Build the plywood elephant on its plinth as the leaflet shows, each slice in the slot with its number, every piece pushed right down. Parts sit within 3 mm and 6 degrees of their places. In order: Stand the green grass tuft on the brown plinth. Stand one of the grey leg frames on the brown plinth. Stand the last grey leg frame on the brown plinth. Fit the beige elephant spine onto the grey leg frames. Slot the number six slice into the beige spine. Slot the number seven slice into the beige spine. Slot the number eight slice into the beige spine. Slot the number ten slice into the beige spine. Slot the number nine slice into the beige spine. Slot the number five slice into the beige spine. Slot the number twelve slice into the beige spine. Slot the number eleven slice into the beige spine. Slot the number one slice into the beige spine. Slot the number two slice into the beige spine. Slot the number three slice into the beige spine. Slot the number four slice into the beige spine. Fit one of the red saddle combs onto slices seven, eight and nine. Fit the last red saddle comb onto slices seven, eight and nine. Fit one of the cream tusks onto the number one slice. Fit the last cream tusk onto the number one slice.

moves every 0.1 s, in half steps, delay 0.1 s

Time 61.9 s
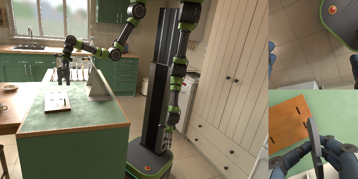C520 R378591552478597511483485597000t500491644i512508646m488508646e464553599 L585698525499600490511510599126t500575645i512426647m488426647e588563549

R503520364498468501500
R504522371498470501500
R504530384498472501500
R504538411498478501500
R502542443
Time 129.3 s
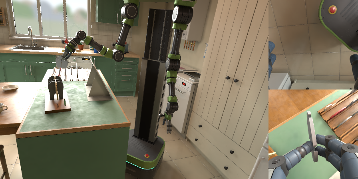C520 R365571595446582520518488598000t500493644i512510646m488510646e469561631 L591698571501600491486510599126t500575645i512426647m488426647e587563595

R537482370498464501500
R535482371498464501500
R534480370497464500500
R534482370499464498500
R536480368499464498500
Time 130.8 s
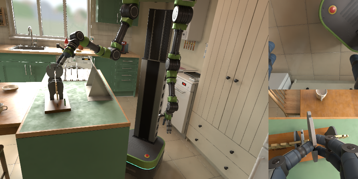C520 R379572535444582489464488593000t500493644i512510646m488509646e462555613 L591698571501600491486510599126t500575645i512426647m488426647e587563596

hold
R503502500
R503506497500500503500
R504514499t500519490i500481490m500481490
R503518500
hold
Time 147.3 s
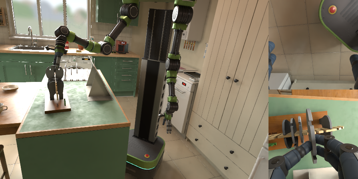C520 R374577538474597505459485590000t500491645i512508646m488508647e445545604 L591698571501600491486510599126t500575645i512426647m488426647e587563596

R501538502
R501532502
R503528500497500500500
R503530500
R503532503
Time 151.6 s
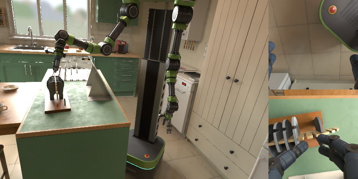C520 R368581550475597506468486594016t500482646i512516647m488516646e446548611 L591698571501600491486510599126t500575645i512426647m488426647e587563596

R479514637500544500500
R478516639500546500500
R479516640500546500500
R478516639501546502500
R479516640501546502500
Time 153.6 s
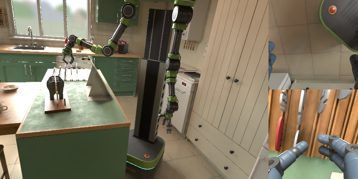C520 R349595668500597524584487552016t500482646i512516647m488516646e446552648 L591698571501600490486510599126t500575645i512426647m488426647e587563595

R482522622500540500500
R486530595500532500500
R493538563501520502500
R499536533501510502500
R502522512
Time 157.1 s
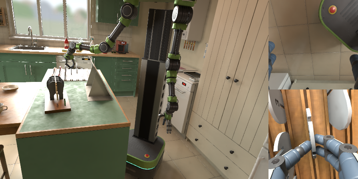C520 R345612689506597524595487530000t500491645i512508647m488508646e441548655 L591698571501600490486510599126t500575645i512426647m488426647e587563595

R503488500t500524486m500482491
R503480500i500478489
R502472499
R504454492502498499500
R506438482502494499500
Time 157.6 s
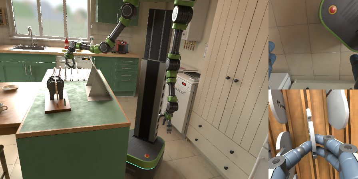C520 R345609689506597524595487530000t500492645i512508647m488508646e441548655 L591698571501600490486510599126t500575645i512426647m488426647e587563595

R513432453500484500500
R518436422500474500500
R522442395500464500500
R523444381500458500500
R526450376499456498500
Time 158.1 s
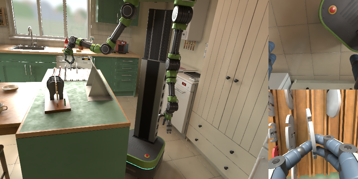C520 R347596676502597525589487544000t500492645i512508647m488508646e446552649 L591698571501600490486510599126t500575645i512426647m488426647e587563595

R527454373499456498500
R528460372499456498500
R527462370499454498500
R527466370499454498500
R527466370499454498500
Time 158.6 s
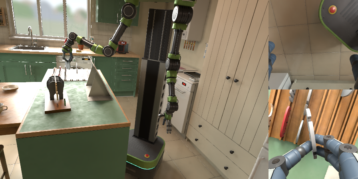C520 R353586646493597524567486573000t500492645i512508647m488508646e451555641 L591698571502600490486510599126t500575645i512426647m488426647e587563595

R528466369499454498500
R528464369499454498500
R527464370500454500500
R527464370500454500500
R527466370500456500500
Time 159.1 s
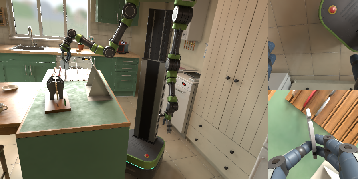C520 R357580620487597522542486590000t500492645i512508647m488508646e452555634 L591698571501600491486510599126t500575645i512426647m488426647e587563595

R527466370499456498500
R528464372497456500500
R527464370497454500500
R528464372497454500500t500523487i500478488
R527464370500454500500
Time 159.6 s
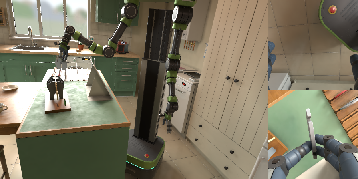C520 R362573592481597516510486598000t500492645i512508647m488508646e449553625 L591698571501600491486510599126t500575645i512426647m488426647e587563596

R527464370500454500500
R527466370500454500500
R527466373500456500500
R526468379500456500500
R524486391499462498500
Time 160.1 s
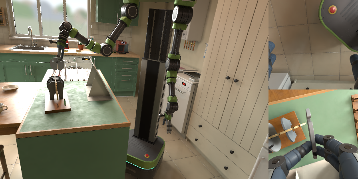C520 R367566565476597509477485596000t500492645i512508647m488508646e444547613 L591698571501600491486510599126t500575645i512426647m488426647e587563596

R519508411499468498500
R515528440497478500500
R509536467498488501500
R505528488
hold
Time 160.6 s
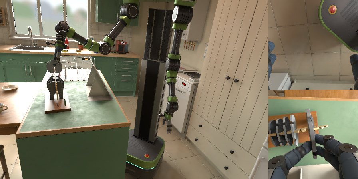C520 R370570549475597505460485590000t500492645i512508647m488508646e443545608 L591698571501600491486510599126t500575645i512426647m488426647e587563596

hold
hold
hold
R504500502497500500500t500522488m500481490
R504502502497502500500
R504504502496504501500
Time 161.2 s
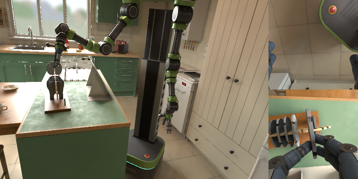C520 R370571549475597504460486591000t500492645i512508647m488508646e444545608 L591698571501600491486510599126t500575645i512426647m488426647e587563596

R504504502
R504510502497502500500
R501516502
R501514502
hold
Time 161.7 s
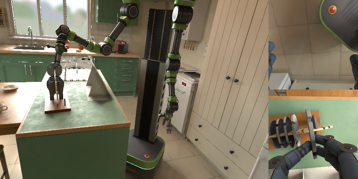C520 R370574549476597502461488591000t500492645i512508647m488508646e445546609 L591698571501600491486510599126t500575645i512426647m488426647e587563596

hold
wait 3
R503514500
R503528500
R503544500500502500500
R501548502
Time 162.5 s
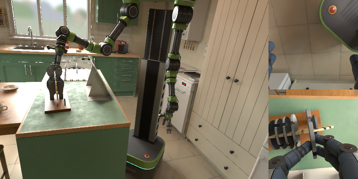C520 R370577549476597502461488591000t500492645i512508647m488508646e445547610 L591698571501600491486510599126t500575645i512426647m488426647e587563596

R503546503
R503536503
R503530503
R501526502
R503530500
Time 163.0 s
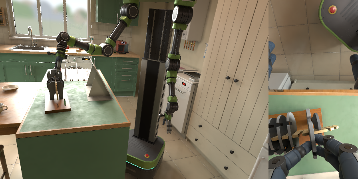C520 R370586549476597503462488592000t500492645i512508647m488508646e447548611 L591698571501600490486510599126t500575645i512426647m488426647e587563596

R503532500
R503524500
hold
hold
hold
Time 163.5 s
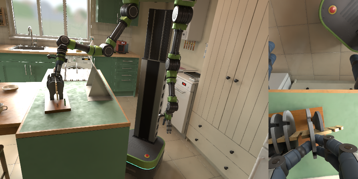C520 R370591549476597503462488592000t500492645i512508647m488508646e448549611 L591698571501600491486510599126t500575645i512426647m488426647e587563596

R503498503t500517492i500483492m500485493
Rt500506498i500494498m500495498
R501500502t500499500i500501500m500501500
Rt500498500i500502500m500502500
R503496500t500497500i500503500m500503500
R503494500t500496500i500504500m500504500
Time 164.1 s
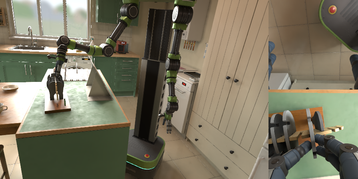C520 R370592549476597503462488592004t500489646i512510647m488510647e448549612 L591698571501600491486510599126t500575645i512426647m488426647e587563596

R501488502t500494500i500507500m500506500
R501484502i500505499m500504500
R503480503t500497500
R503478503
R498474504
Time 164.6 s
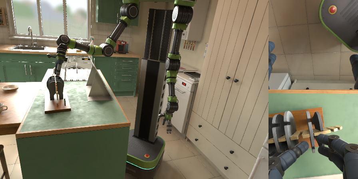C520 R370589549476597503462488592015t500483646i512516647m488515647e447549611 L591698571501600491486510599126t500575645i512426647m488426647e587563596

R493472504
R487470506
R481474508
R478482511
R479494510
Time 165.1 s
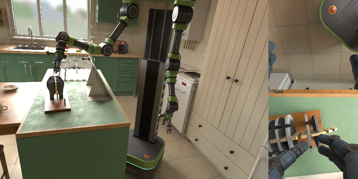C520 R367584550476597503462488592016t500483646i512516646m488515647e445547611 L591698571501600491486510599126t500575645i512426647m488426647e587563596

R485508507
R494520505
R500528503
R501528502
R503522500
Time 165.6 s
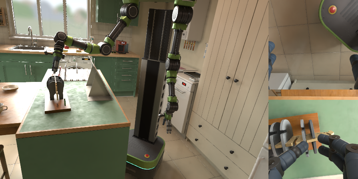C520 R365587551476597503462488592016t500483646i512516646m488515647e444546611 L591698571501600490486510599126t500575645i512426647m488426647e587563596

R503514500
hold
hold
R503502503
hold
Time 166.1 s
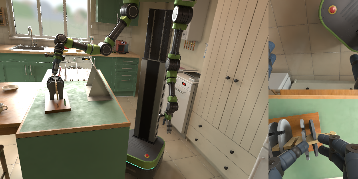C520 R365589551476597503462488592015t500483645i512516646m488515647e444547611 L591698571501600491486510599126t500575645i512426647m488426647e587563596

hold
R501476507
R499456514500504500500
R493444535500514503500
R488454560500524503500
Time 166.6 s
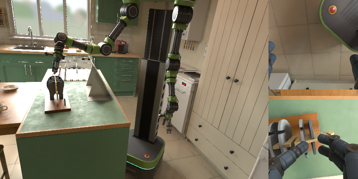C520 R364584552475597503464488593016t500483646i512516646m488515647e444547612 L591698571501600491486510599126t500575645i512426647m488426647e587563596

R481476589498534504500
R476494609500542506500
R474508621500546506500
R472514622500548506500
R474516624501548507500
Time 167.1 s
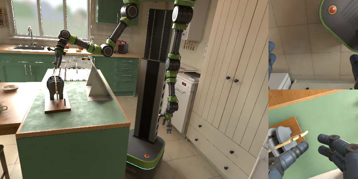C520 R359583574474596509493488599016t500483646i512516646m488516647e448552621 L591698571501600490486510599126t500575645i512426647m488426647e587563596

R472516622501548507500
R472514625502548506500
R471514624502548506500
R472514625502550506500
R471516624504550507500
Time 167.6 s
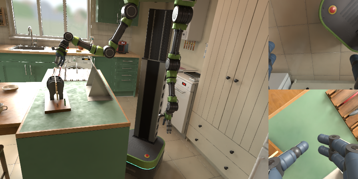C520 R353587601475595519528488595016t500483646i512516646m488516647e452555629 L591698571501600490486510599126t500575645i512426647m488426647e587563596

R471514624504548507500
R472516622505548506500
R474514624504548505500
R474514624504548505500
R471514624505548506500
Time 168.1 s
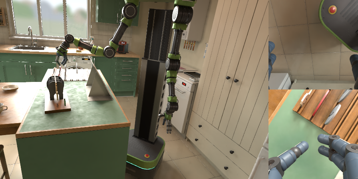C520 R346590627481594529561488579016t500483646i512516646m488516647e451555635 L591698571501600490486510599126t500575645i512426647m488426647e587563595

R471516624505548506500
R471516624507548505500
R471514624505548503500
R471514624505548503500
R472514622505548503500
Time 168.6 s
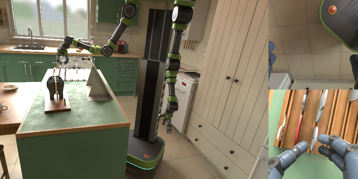C520 R340594653491592538584487552016t500483646i512516646m488516647e445552640 L591698571501600490486510599126t500575645i512426647m488426647e587563595

R474520616505544503500
R477524600505540503500
R485534573505528503500
R492538543504516502500
R498530520501508502500
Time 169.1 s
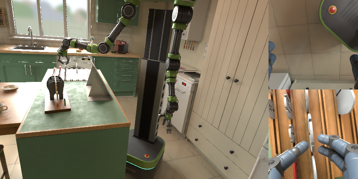C520 R335600673500591542595487528016t500483646i512516646m488516647e438548645 L591698571501600490486510599126t500575645i512426647m488426647e587563595

hold
hold
hold
R504502499
R504506499501498502500
R504520499
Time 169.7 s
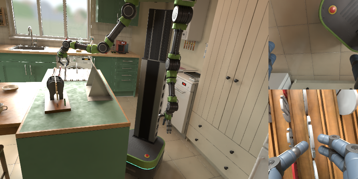C520 R335602674500591542596488527016t500483646i512516646m488516647e438548645 L591698571501600490486510599126t500575645i512426647m488426647e587563595

R504534499
R503542500500500500500
R503538500
R503524500
R504510502
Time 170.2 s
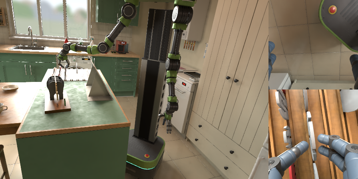C520 R335610673500590543595488527016t500483646i512516646m488516647e438548645 L591698571501600490486510599126t500575645i512426647m488426647e587563595

hold
hold
hold
Rt500504500i500496500m500496500
Rt500505500i500495500m500495500
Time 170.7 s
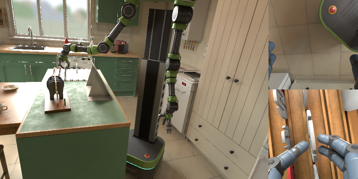C520 R335611674500590543595488527015t500484646i512516646m488515647e438548645 L591698571501600490486510599126t500575645i512426647m488426647e587563595

Rt500505500m500495500
Rt500505500i500495500m500495500
Rt500505500i500495500m500495500
R503498500t500505500i500495500m500495500
Rt500502499i500499499m500499499
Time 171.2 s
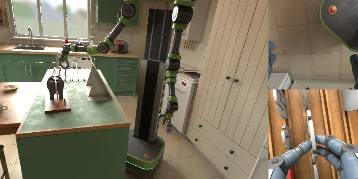C520 R335611673500590543595488527003t500490646i512510647m488509647e438548645 L591698571501600490486510599126t500575645i512426647m488426647e587563595

Rt500510495i500493496m500492496
Rt500519489i500486493m500485492
Rt500524485i500481490m500480490
Rt500523486i500481491
R503492500t500522488
R503486500t500521488
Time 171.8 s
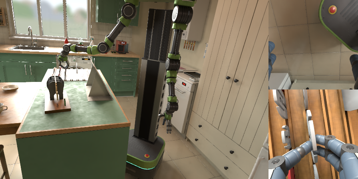C520 R335611673500590543595488527000t500492644i512509646m488509646e438548645 L591698571501600490486510599126t500575645i512426647m488426647e587563595

R503480500
R503472500
R503452500
R503432495500498500500
R509410477500490500500
